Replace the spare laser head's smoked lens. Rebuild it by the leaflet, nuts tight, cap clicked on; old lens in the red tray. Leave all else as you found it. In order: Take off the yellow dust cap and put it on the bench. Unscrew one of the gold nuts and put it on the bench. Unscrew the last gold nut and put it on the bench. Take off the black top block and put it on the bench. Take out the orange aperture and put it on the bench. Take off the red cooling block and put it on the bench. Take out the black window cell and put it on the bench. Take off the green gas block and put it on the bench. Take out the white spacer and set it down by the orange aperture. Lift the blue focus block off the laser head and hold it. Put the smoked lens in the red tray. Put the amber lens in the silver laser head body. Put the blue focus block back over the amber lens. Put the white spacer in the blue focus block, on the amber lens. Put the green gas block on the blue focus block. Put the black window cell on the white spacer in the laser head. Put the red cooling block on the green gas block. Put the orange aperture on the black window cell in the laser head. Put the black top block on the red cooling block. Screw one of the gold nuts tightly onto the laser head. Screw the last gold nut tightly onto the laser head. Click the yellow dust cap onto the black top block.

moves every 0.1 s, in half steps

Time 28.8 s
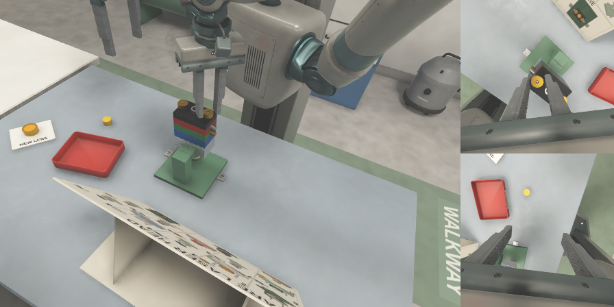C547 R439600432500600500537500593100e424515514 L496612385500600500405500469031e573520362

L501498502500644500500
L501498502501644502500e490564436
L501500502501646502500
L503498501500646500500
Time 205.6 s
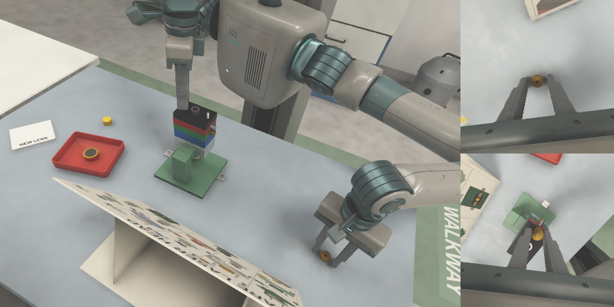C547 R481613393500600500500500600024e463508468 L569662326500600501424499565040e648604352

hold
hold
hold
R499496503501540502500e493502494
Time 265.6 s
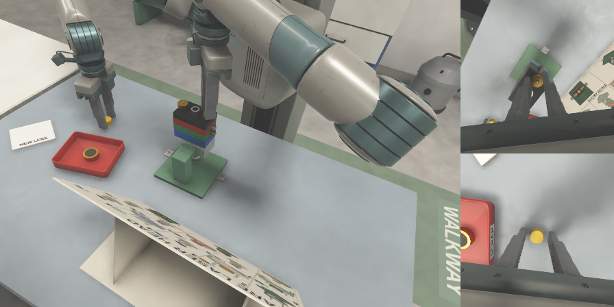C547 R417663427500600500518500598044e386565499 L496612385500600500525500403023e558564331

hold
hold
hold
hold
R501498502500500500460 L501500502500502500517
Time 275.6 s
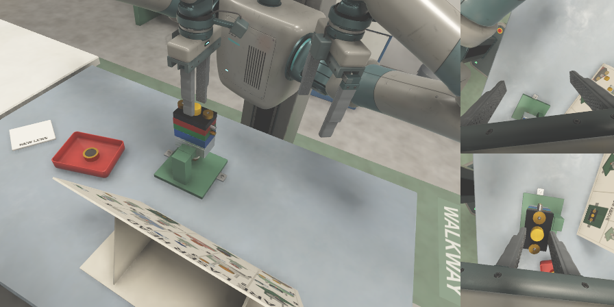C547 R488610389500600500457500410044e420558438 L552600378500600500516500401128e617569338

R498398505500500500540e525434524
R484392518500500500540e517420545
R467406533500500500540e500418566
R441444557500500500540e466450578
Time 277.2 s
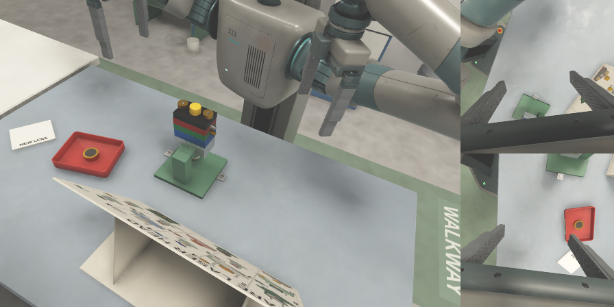C547 R441600431500600500457500410128e391555495 L552600378500600500516500401128e617569338

hold
R496498506
hold
hold
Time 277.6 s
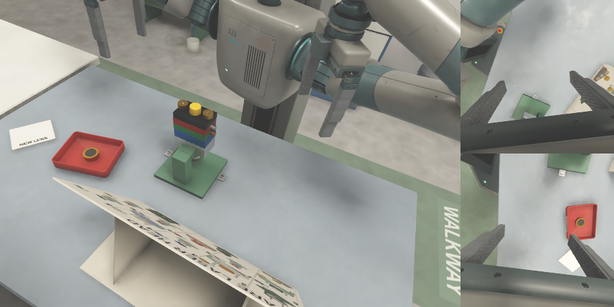C547 R439600432500600500457500410128e390556497 L552600378500600500516500401128e617569338

hold
hold
hold
hold
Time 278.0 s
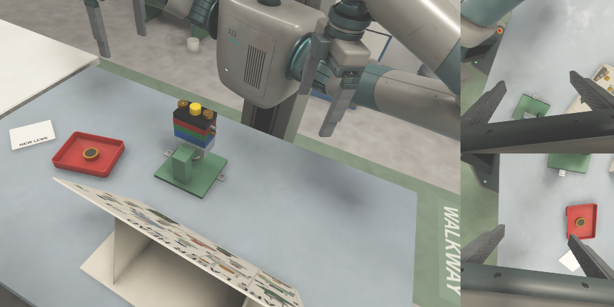C547 R439600432500600500457500410128e390556497 L552600378500600500516500401128e617569338

hold
hold
hold
hold
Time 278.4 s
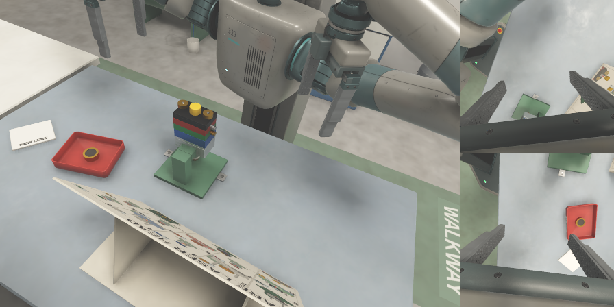C547 R439600432500600500457500410128e390556497 L552600378500600500516500401128e617569338

done
